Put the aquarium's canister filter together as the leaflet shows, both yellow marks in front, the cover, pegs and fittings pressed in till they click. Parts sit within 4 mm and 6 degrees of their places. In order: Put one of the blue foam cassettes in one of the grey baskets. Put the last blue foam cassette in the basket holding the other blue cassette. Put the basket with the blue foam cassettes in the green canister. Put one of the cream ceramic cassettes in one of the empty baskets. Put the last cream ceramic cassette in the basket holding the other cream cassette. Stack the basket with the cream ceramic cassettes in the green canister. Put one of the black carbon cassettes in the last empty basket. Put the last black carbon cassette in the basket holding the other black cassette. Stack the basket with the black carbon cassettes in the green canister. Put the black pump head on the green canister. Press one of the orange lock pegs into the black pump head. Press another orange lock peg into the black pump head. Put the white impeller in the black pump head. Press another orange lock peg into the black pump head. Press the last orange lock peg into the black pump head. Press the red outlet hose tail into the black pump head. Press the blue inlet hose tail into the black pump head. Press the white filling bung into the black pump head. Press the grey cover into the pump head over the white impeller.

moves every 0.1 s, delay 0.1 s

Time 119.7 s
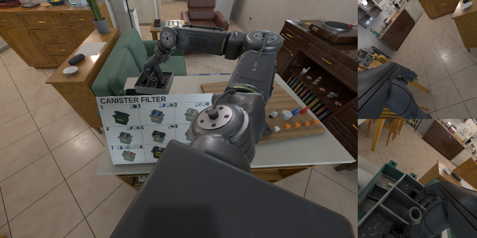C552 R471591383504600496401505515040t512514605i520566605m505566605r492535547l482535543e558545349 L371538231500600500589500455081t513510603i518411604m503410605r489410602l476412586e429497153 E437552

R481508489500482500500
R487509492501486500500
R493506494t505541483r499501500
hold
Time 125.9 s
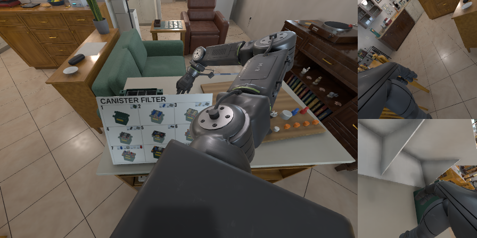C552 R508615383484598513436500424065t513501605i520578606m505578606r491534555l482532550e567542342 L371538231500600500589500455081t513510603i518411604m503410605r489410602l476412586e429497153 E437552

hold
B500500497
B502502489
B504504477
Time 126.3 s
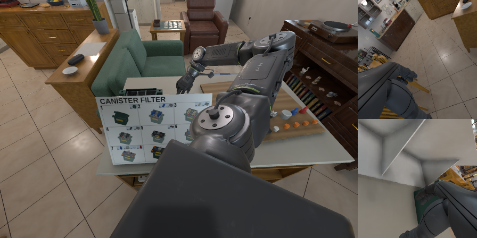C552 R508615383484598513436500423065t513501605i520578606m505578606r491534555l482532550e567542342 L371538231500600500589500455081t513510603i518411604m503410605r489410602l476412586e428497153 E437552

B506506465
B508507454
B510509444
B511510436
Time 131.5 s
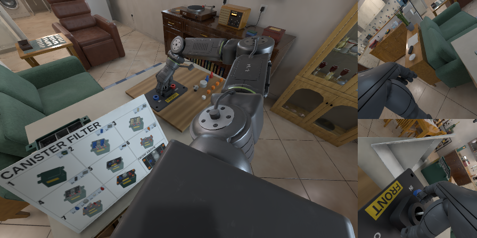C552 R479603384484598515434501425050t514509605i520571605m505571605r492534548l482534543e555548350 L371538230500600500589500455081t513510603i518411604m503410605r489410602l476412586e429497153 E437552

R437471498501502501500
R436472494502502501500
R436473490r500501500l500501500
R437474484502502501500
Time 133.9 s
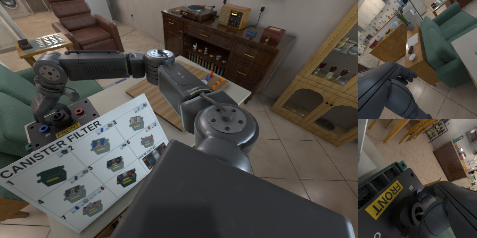C552 R393592327484596522427504432050t514509605i520571605m505571605r492536547l482535543e488556349 L372537230500600500589500455081t513510603i518411604m503410605r489410602l476412586e430496153 E437552

hold
Rt501542486i499477496
hold
R502497500
hold
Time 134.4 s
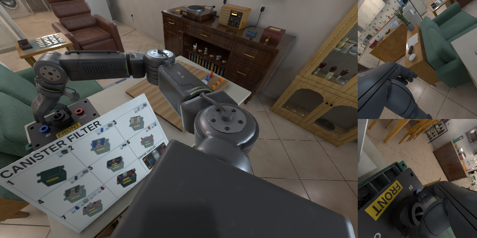C552 R393592327484596522427504431050t513509605i521571605m506571605r492536547l482535543e488556349 L372537230500600500589500455081t513510603i518411604m503410605r489410602l476412586e430496153 E437552

hold
hold
R501498492
R500500484501501501500
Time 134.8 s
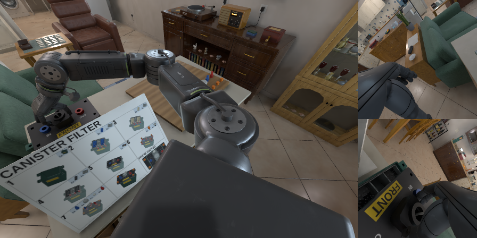C552 R393592327484596522427504432050t513509605i521571605m506571605r492536547l482535543e488556349 L372537230500600500589500455081t513510603i518411604m503410605r489410602l476412586e430496153 E437552

R499502476
R498503472501501502500
R498503474
R499502479
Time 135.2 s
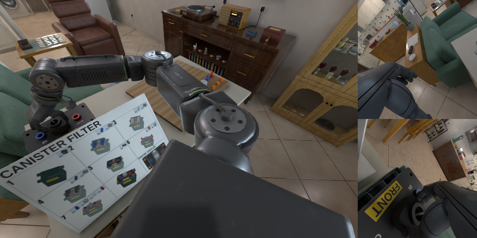C552 R392594319483596524426503432050t513509605i521571605m506571605r492536547l482535543e486557348 L372537230500600500589500455081t513510603i518411604m503410605r489410602l476412586e430496153 E437552

R500503487t504542485
R501505493
R502505497e499500499
R502504498
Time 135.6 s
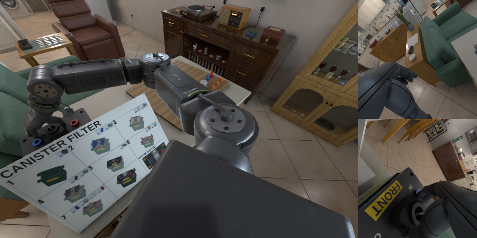C552 R392596316482596523426503432050t514509605i521571605m506571605r492536547l482535543e485558348 L372538230500600500589500455081t513510603i518411604m503410605r489410602l476412586e430496153 E437552

R502502496
R501500494
R501498493
R501498494
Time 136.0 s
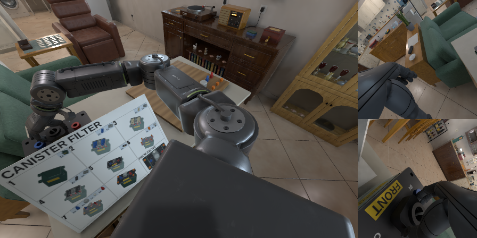C552 R392598314482596523426503432050t514509605i521571605m506571605r492536547l482535543e485558347 L372538230500600500589500455081t513510603i518411604m503410605r489410602l476412586e430497153 E437552

R501499496499500500500
R501500498497501499500
R501501500495500499500
R501502501495500499500
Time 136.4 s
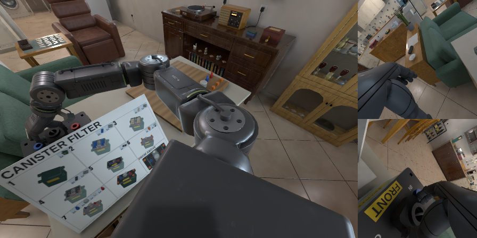C552 R391599314483596521426502433050t513508604i521570605m506571605r492536547l482535543e484559347 L372538230500600500589500455081t513510603i518411604m503410605r489410602l476412586e430497153 E437552

R501502501496500499500
R501502501497500499500
hold
R502499500t505543485i497478496
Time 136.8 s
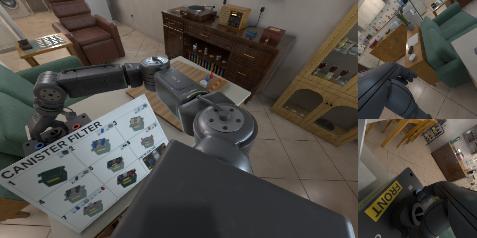C552 R391600315484597517426500432050t513508604i521570605m506571605r492536547l482535543e485560347 L372538230500600500589500455081t513510603i518411604m503410605r489410602l476412586e430497153 E437552

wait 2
R501500500t502523496i499488499m499488498
R501498500t500499500i501500500m500499500
R502492500i501501500m500501500
R502483500500501500500t500499500i500502500m500502500
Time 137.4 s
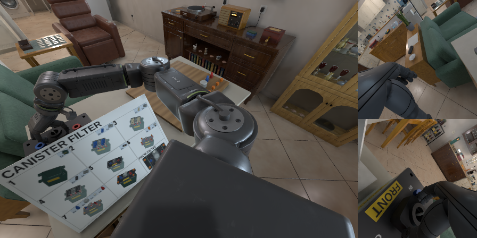C552 R391600315484597517426500432053t513507604i520572605m505572606r492536547l482535543e484560347 L372538230500600500589500455081t513510603i518411604m503410605r489410602l476412586e430497153 E437552

R502468500500503500500t500499500i500502500m500502500
R505459502500507500500t500498500i500502500m500502500
R518463510499513499500t500491499i500508500m500507500r500499503l500498502
R533475520499518499500t500493500m500507500l500499502e530485516
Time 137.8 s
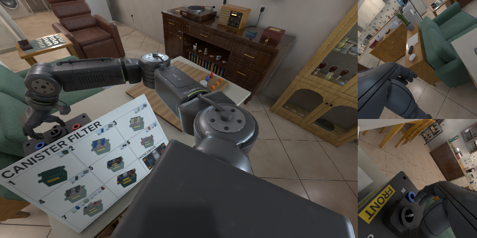C552 R392590315485597517423500436057t513505604i521574605m505574606r492536547l481535543e486555349 L372538230500600500589500455081t513510603i518411604m503410605r489410602l476412586e430497153 E437552

R545488528498522499500t500496500i499504500m500504500r500499506l501498504e544491520
R551498532498523499500t500501501i499499500m500500499r500499504e552494520
R553505533498523499500t500502500i500497500m500498500r500500503l500500502
R553508532498523498500r500500502l500500501
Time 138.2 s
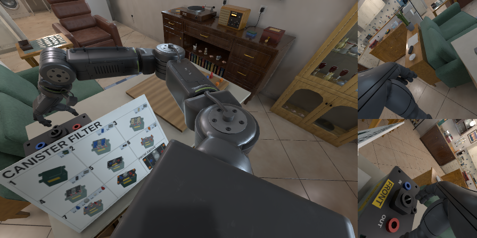C552 R406586325490598518410499457067t512499605i520579605m505579605r492534553l482533547e502553355 L372538230500600500589500454081t513510603i518411604m503410605r489410602l476412586e429497153 E437552

R552509532498523498500t500501500i500499500m500499500l500499502
R552509532498524499500r500500502
R552509532498524499500l500500501
R553509532498524499500r500499501l500500501
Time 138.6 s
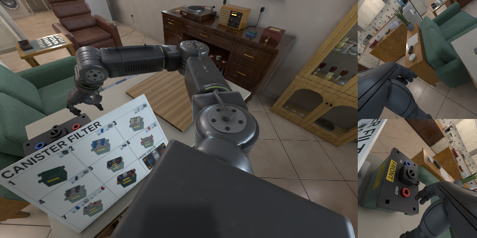C552 R424589336496598518401499484065t513501605i520578605m505578605r492534555l482532549e521553358 L371538230500600500589500454081t513510603i518411604m503410605r489410602l476412586e429497153 E437552

R553509532498523499500
R553509532498523499500
R553509532498523499500
R553509532498524499500
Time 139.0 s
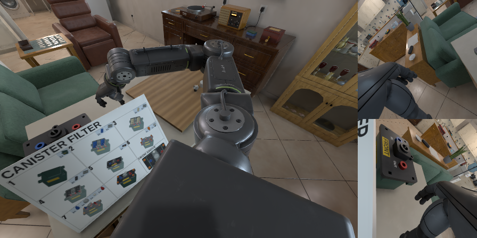C552 R442592347501599516401499511065t513501605i520578605m505578605r492534555l482532550e540551356 L371538231500600500589500454081t513510603i518411604m503410605r489410602l476412586e429497153 E437552

R552509532498524500500
R552509532498524500500
R552509532498523500500
R552509532498523500500e541491479
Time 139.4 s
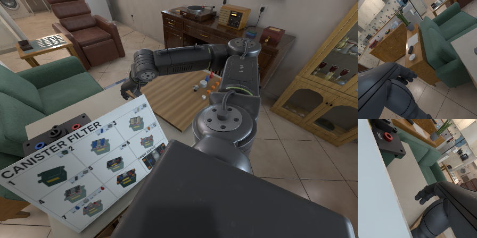C552 R459596358504599512408499538065t513501605i520578605m505578605r492534555l482532550e556548350 L371538231500600500589500454081t513510603i518411604m503410605r489410602l476412586e429497153 E437552

R552508532499523501500e539492477
R552508532499524501500e534493477
R553508532499524501500e530494477
R553508532499524501500
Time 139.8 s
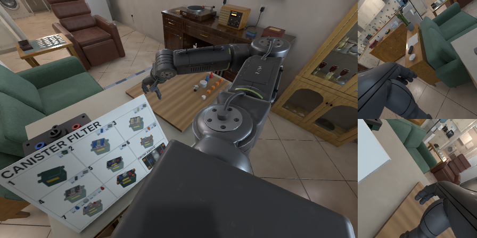C552 R477599369506599509422499562065t513501605i520578605m505578605r492534555l482532550e569545342 L371538231500600500589500454081t513510603i518411604m503410605r489410602l476412586e429497153 E437552

R552508532499523501500
R552508532499523501500
R552508532499523501500
R553508532499524501500
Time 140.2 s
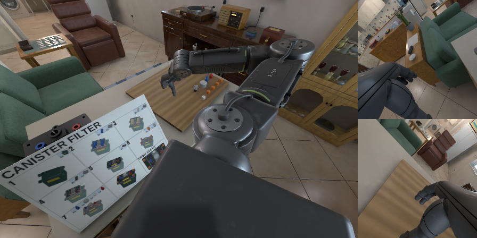C552 R495602380506600505442499581065t513501605i520578605m505578605r492534555l482532550e577543334 L371539231500600500589500455081t513510603i518411604m503410605r489410602l476412586e429497153 E437552

R553508531499524501500
R553508531499524501500e511499487
R553508531500523502500e510502488
R552509531500523502500
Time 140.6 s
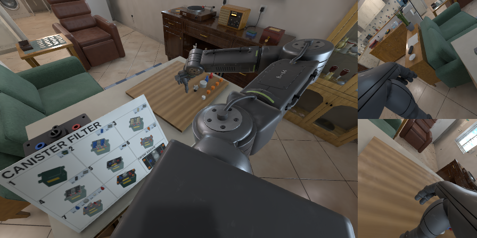C552 R512605391505600501467500594065t513501605i520578605m505578605r492534555l482532550e581542329 L371538231500600500589500455081t513510603i518411604m503410605r489410602l476412586e429497154 E437552

R552508532500523502500
R552509531500524501500
R552510531501524501500
R551512530501523501500
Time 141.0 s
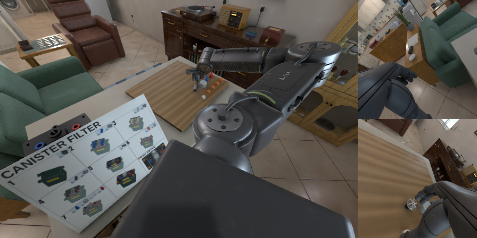C552 R530608402503600500494501600065t513501605i520578605m505578605r492534555l482532550e582542328 L371538231500600500589500455081t513510603i518411604m503410605r489410602l476412586e428497154 E437552

R548516529501522501500e496507506
R543519526501521501500e495510507
R533520520501518501500
R524519514501514501500
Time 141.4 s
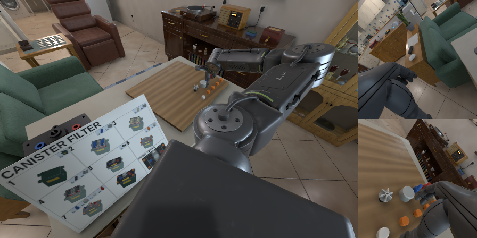C552 R546614412501600499520501598065t513501605i520578605m505578605r492534555l482532550e580545330 L371538231500600500589500455081t513510603i518411604m503410605r489410602l476412586e428497153 E437552

R513512507
hold
hold
R500499499
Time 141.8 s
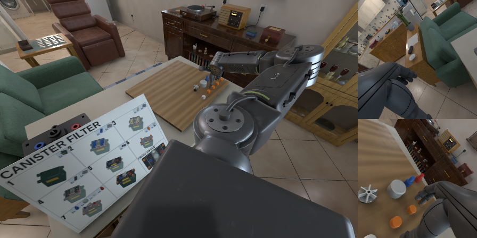C552 R551618415500600500529500596065t513501605i520578605m505578605r492534555l482532550e579546331 L371538231500600500589500455081t513510603i518411604m503410605r489410602l476412586e429497153 E437552

hold
hold
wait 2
R499499498
hold
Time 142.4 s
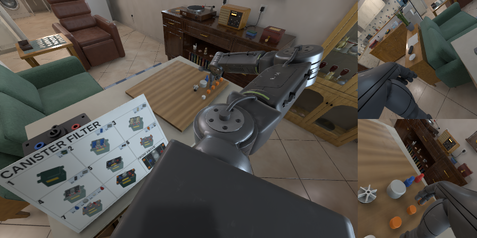C552 R550618415500600500529500596065t513501605i520578605m505578605r492534555l482532550e579546332 L371538231500600500589500455081t513510603i518411604m503410605r489410602l476412586e429497153 E437552

hold
R500499498
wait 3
R499509498t500505500i500495500m500494500
R498519497t500511500i500489500m500489500
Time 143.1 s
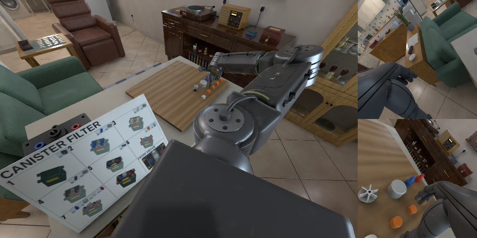C552 R550619415500600500529500596064t513501605i520578605m505577605r492534555l482532550e579546332 L371538231500600500589500455081t513510603i518411604m503410605r489410602l476412586e429497154 E437552

R497529497t500511500i500489500m500488500
R498532497t500511500i500489500m500489500
R498528498t500503500i500495500m500495500
R500521498t500503500i500496500m500497500
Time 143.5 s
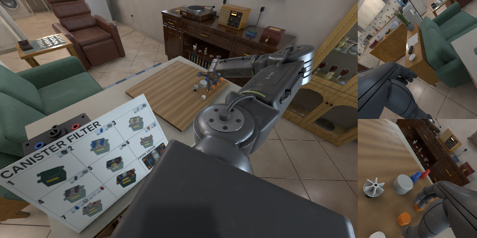C552 R549628414500600500529500596038t513513605i520564606m505564605r492534555l482532550e576548335 L371538231500600500589500455081t513510603i518411604m503410605r489410602l476412586e429497153 E437552

R500512498t500503500
Rt500509499i500494499m500495499r500500499
Rt500501500i500499500m500499500r499500500
Rt500500499
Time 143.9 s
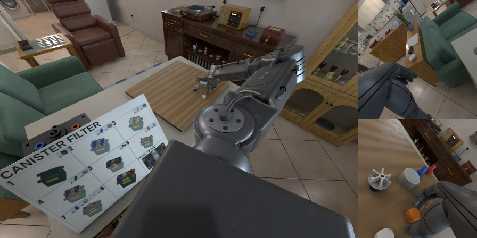C552 R549633414500600500529500596029t513519604i520560605m505560605r492533555l482532550e575548336 L371538231500600500589500455081t513510603i518411604m503410605r489410602l476412586e429497153 E437552

Rt500498500r500500501
Rm500501500
Rt500504500i500495500m500495500
Rm500495500
Rt500504500i500494500m500495500
